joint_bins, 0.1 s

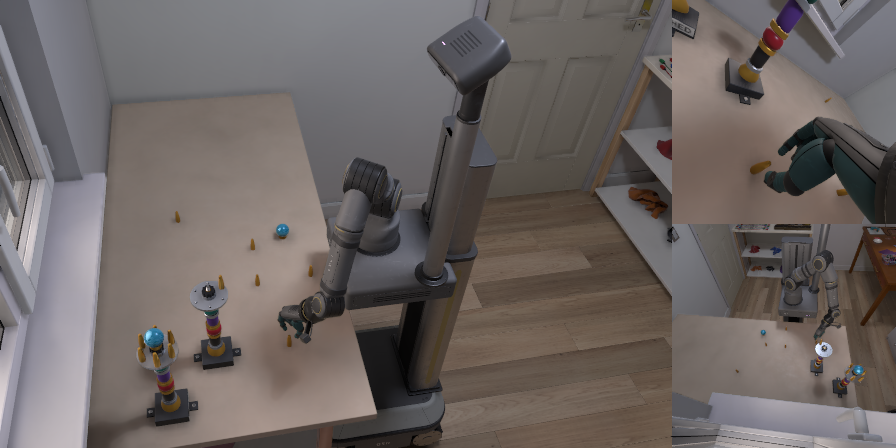R joints -60 35 -4 122 -50 46 147, 324 206 68, 0 0 -100, 67 -74 0, 16, tips 12 20 104, 13 59 105, 6 37 63. Torso joints 573. Base. Camera 467 1190 1453, -17 -69 -70, -98 19 5

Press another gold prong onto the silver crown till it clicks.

128 128 128 128 128 128 128 49 128 128 128 128 128 128 128 128 128 128 128 128 128
